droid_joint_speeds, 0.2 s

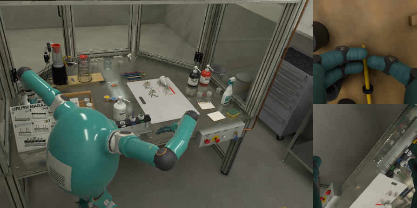R joints 74 132 -58 121 143 -83 -90, 244 -380 343, 4 41 -91, -20 90 39, 126, tips 0 -75 146, 12 74 147, -12 74 147. L joints 66 111 -128 78 -21 38 152, 154 714 17, 12 -7 -99, -79 -61 -6, 2, tips 0 11 130, 12 -5 129, -12 -10 131. Torso joints 487. Base. Camera -732 -820 1334, 71 40 -58, 56 -82 11

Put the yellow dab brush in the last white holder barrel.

[0.00, 0.00, 0.00, 0.00, 0.00, 0.00, 0.00, 0.00, 0.000, 0.000, 0.000, 0.000, 0.000, 0.000, 0.000, 0.000, 0.000, 0.00, 0.00, 0.00, 0.00, 0.00, 0.00, 0.00, 0.88, 0.000, 0.012, 0.000, 0.000, -0.020, 0.001, 0.000, -0.011, 0.000, 0.000, 0.000, 0.000, 0.00]
